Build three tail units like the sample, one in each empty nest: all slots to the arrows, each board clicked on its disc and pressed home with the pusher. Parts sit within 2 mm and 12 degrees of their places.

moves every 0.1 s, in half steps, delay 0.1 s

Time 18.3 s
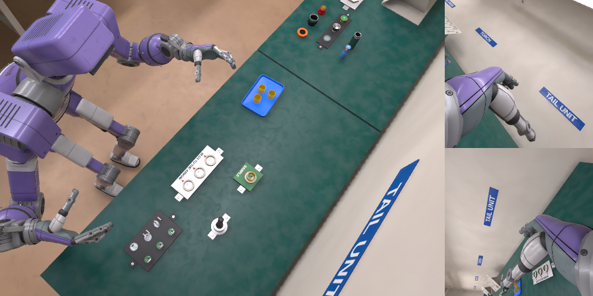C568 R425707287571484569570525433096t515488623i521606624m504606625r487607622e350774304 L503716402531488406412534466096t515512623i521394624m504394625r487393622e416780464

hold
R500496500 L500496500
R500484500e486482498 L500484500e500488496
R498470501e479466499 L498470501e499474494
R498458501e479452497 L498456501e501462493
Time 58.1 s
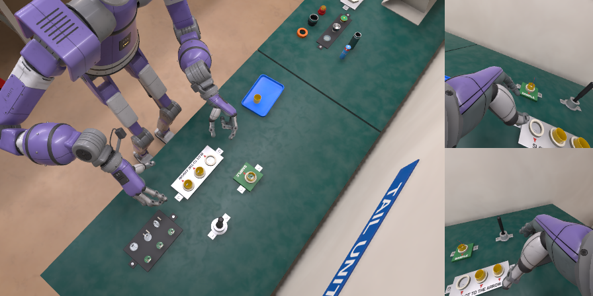C568 R461735315558579520533500406096t515488623i521606624m504606625r487607622e352711343 L516754370505564424400500493028t515483624i515424625m506456574r490460566e472751473

L558504591500428500500e484502509
L558502588501430499500e497500500
L560502589501430499500e513500493
L558506588500430500500e512500483
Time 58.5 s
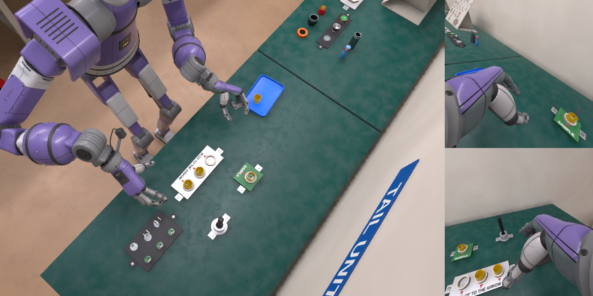C568 R461735315558579520533500406096t515488623i521606624m504606625r487607622e352711343 L528754387537564433413500452028t515483624i515424625m506456574r490460566e472751475

L558514585501428501500e498504472
L556528579501428501500e487504460
L550546571503432500500e486504456
L537552551501448499500e490504463
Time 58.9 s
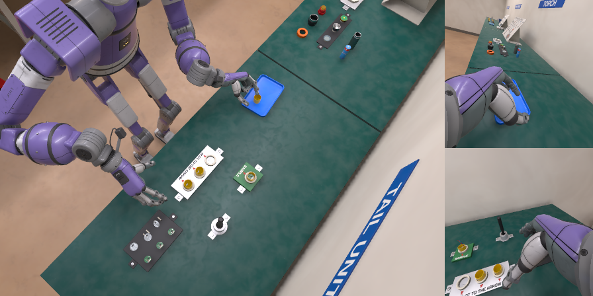C568 R461735315558579520533500406096t515488623i521606624m504606625r487607622e352711343 L542759407567564463451500413028t515483624i515424625m506456574r490460566e470752468

L523544530500466500500e494502476
L511528514500484500500
hold
hold
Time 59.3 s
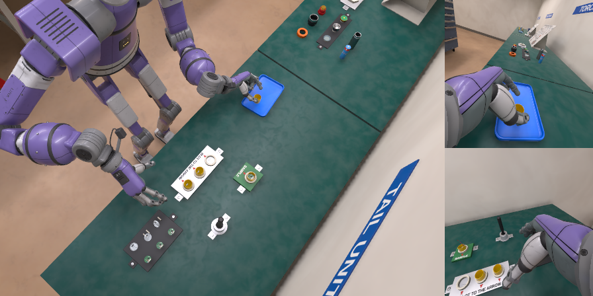C568 R461735315558579520533500406096t515488623i521606624m504606625r487607622e352712343 L545765412572564474466500406028t515483624i515424625m506456574r490460566e470752465

hold
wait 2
L500500497
hold
L499500499
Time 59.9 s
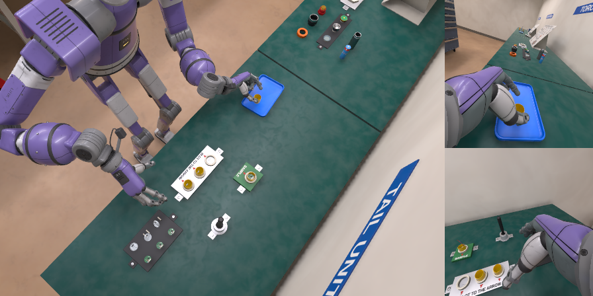C568 R461735315558579520533500406096t515488623i521606624m504606625r487607622e352712343 L545765411572564474466500406028t515483624i515424625m506456574r490460566e470752465

hold
hold
L499514499t500499500
L499526499
L497528497t500495500i500504500m500500499r500500499
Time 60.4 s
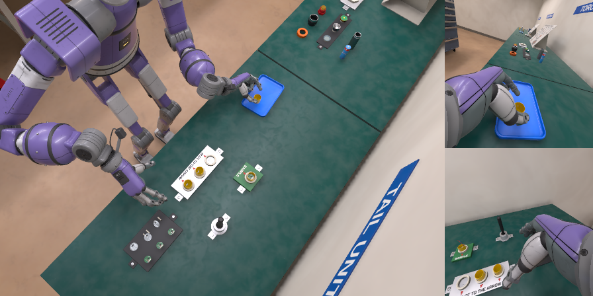C568 R461735315558579520533500406096t515488623i521606624m504606625r487607622e352712343 L545769411572564474466500406027t515482624i515424625m506456574r490460566e469752465

L497522500t500498500i500501500m500500501r500500501
L497514500m500500501
L500506500t500495500i500504500m500500499r500500499
Lt500501500i500499500m500500499r499500500
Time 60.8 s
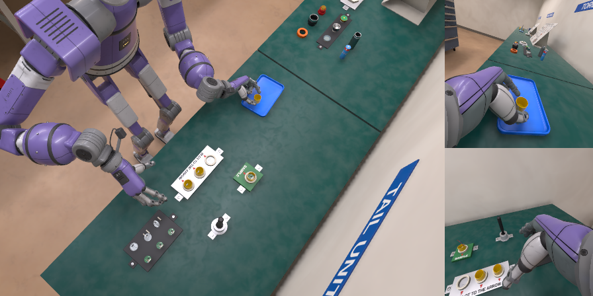C568 R461735315558579520533500406096t515488623i521606624m504606625r487607622e352712343 L545771411572564474466500406021t515478624i516427625m506456574r490459566e468752465

Lt500496500i500504500r500500499
Lt500499500i500501500m500500501r500500501
L500500500500498500500t500496500i499504500
Lt500496500i500503500
Lt500496500i500503500
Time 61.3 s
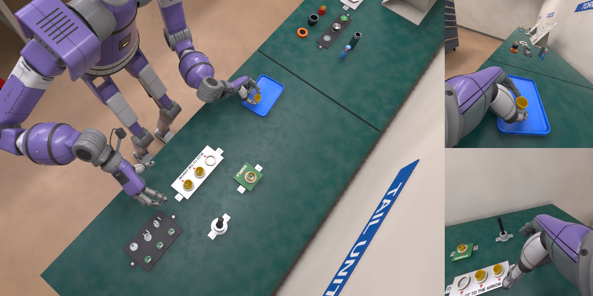C568 R461735315558579520533500406096t515488623i521606624m504606625r487607622e352712343 L545771411572564474466500406018t515476624i515429625m506456574r490460566e468752465

Lt500496500i500504500
Lt500496500
Lt500499500i500501500
Lt500497499i500503499r500500499
Lt500493498i501507498m500500497r500500497
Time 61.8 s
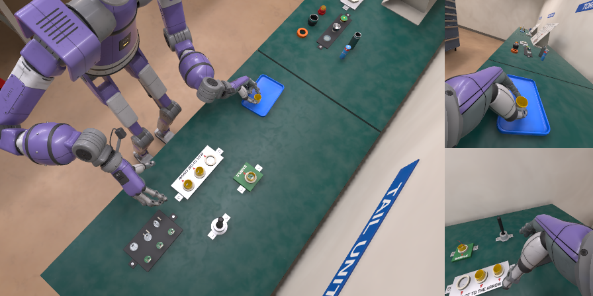C568 R461735315558579520533500406096t515488623i521606624m504606625r487607622e352712343 L545771411572564474466500406013t515473624i515432625m506456574r490460566e468752465

Lt500491498i501509498
Lm500500497r500500497
Lt501491498m500500497r500500497
Li501509498m500500497
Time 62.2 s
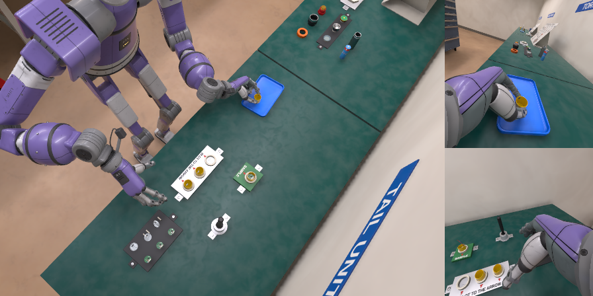C568 R461735315558579520533500406096t515488623i521606624m504606625r487607622e352712343 L545771411572564474466500406012t515471624i515433625m506456570r490459562e468752465

Lm500500497r500500497
hold
L499496499m500500497r500499497
L497476497
L495456491500506500500
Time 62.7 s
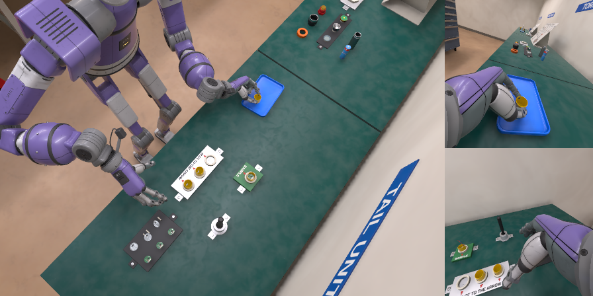C568 R461735315558579520533500406096t515488623i521606624m504606625r487607622e352712343 L544769411572564474466500406012t515471624i515433625m507456566r490459558e468752464

L488450484500528500500m500500497r500499498e513498529
L484454477500550500500e519496561
L478458471500564500500e523492577
L477462464500568500500m500499499r500499499e529486577
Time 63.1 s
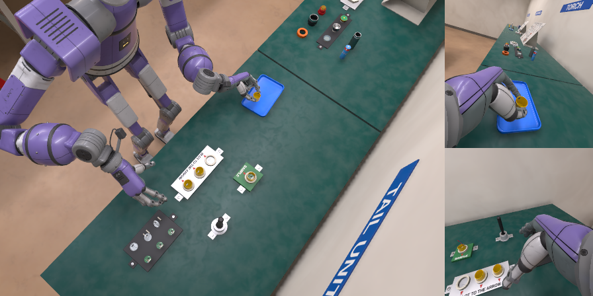C568 R461735315558579520533500406096t515488623i521606624m504606625r487607622e352712343 L541759405561564454440500420012t515471624i515433625m507456563r490458556e471751474

L474472458500568500500e536480573
L474480455500568500500e545476568
L473488454500568500500e552470564
L470494451500568500500e562466557
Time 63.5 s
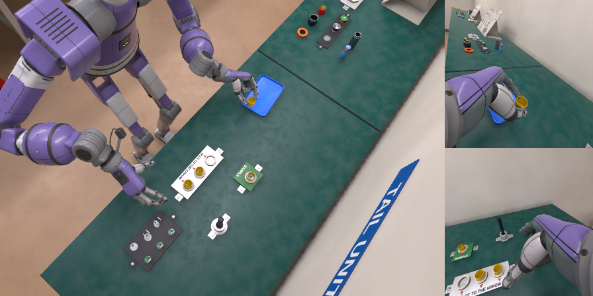C568 R461735315558579520533500406096t515488623i521606624m504606625r487607622e352712343 L535755397536565433412500453012t515471624i515433625m507455563r490457556e480747488

L470498448499568501500e569460547
L472502447499568501500e578456536
L473500445499568501500e586450524
L473502445500566500500e587448508
